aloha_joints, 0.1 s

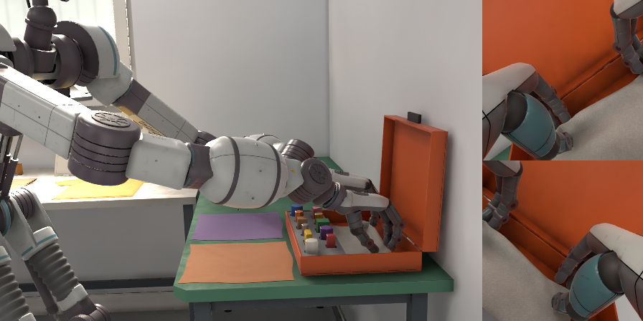R joints 94 11 -91 61 39 -24 42, 935 169 35, 28 19 -94, 76 55 34, 17, tips 21 40 153, 30 77 154, 6 77 155. L joints 56 39 -37 93 4 -59 56, 867 326 37, 33 9 -94, -91 -25 -34, 16, tips 21 -40 153, 30 -76 155, 6 -77 155. Torso joints 468. Camera 1138 -1027 461, -41 89 -18, 91 42 -4
[0.970, 0.682, -0.647, 1.617, 0.073, -1.021, 0.977, 0.13, 0.021, -0.040, 0.153, 0.030, -0.076, 0.155, 0.006, -0.077, 0.155, 1.633, 0.197, -1.591, 1.070, 0.674, -0.425, 0.737, 0.14, 0.021, 0.040, 0.153, 0.030, 0.077, 0.154, 0.006, 0.077, 0.155, 0.468]

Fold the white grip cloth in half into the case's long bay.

[0.972, 0.682, -0.648, 1.617, 0.079, -1.025, 0.973, 0.14, 0.021, -0.039, 0.153, 0.030, -0.076, 0.155, 0.006, -0.077, 0.155, 1.638, 0.196, -1.595, 1.070, 0.686, -0.426, 0.733, 0.16, 0.021, 0.038, 0.154, 0.030, 0.077, 0.154, 0.006, 0.077, 0.155, 0.468]
